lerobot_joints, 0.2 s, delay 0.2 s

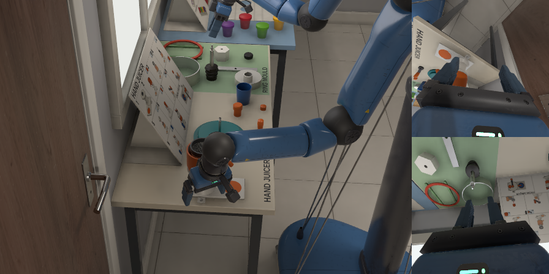R joints 39 17 88 13 -91 -40, 508 -502 995, 34 2 -94, -4 100 1, 34. L joints 19 13 85 20 -95 -80, 526 288 944, 15 -30 -94, 89 45 0, 92. Torso joints 829. Base. Camera 510 1350 1984, 1 -78 -63, -100 -2 1
{"right_j1.pos": 39.5, "right_j2.pos": 16.9, "right_j3.pos": 88.4, "right_j4.pos": 13.2, "right_j5.pos": -90.5, "right_j6.pos": -40.0, "right_grip.pos": 36, "left_j1.pos": 18.9, "left_j2.pos": 12.6, "left_j3.pos": 85.2, "left_j4.pos": 19.7, "left_j5.pos": -94.8, "left_j6.pos": -79.8, "left_grip.pos": 97, "t1.pos": 829.5, "forward.pos": 0.0, "left.pos": 0.0, "turn_left.pos": 0.0}

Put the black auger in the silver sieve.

{"right_j1.pos": 40.2, "right_j2.pos": 18.0, "right_j3.pos": 80.6, "right_j4.pos": 12.2, "right_j5.pos": -82.4, "right_j6.pos": -37.7, "right_grip.pos": 36, "left_j1.pos": 18.9, "left_j2.pos": 12.6, "left_j3.pos": 85.2, "left_j4.pos": 19.7, "left_j5.pos": -94.8, "left_j6.pos": -79.8, "left_grip.pos": 97, "t1.pos": 829.5, "forward.pos": 0.0, "left.pos": 0.0, "turn_left.pos": 0.0}
